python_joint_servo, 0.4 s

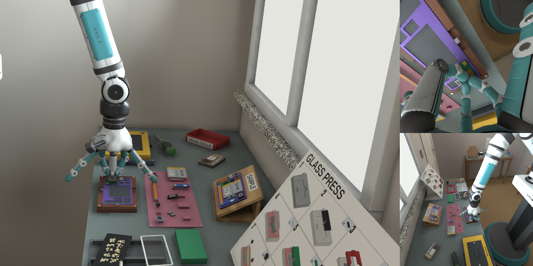R joints -11 45 116 0 19 -89, 500 87 26, 0 0 -100, -16 99 0, 4, tips 0 -9 133, 113 -36 129, 7 8 134, -7 8 134, -111 -36 130. Torso joints 758. Camera 698 -1165 615, 2 94 -33, 100 1 9
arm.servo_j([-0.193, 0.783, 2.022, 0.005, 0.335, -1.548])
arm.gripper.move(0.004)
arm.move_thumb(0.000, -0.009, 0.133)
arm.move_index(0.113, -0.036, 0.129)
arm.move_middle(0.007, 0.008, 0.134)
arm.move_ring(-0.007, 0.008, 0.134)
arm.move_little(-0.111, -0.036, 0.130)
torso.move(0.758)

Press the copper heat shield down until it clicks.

arm.servo_j([-0.194, 0.797, 2.016, 0.005, 0.327, -1.547])
arm.gripper.move(0.000)
arm.move_thumb(0.000, -0.004, 0.131)
arm.move_index(0.109, -0.035, 0.132)
arm.move_middle(0.003, 0.004, 0.132)
arm.move_ring(-0.003, 0.005, 0.132)
arm.move_little(-0.110, -0.036, 0.131)
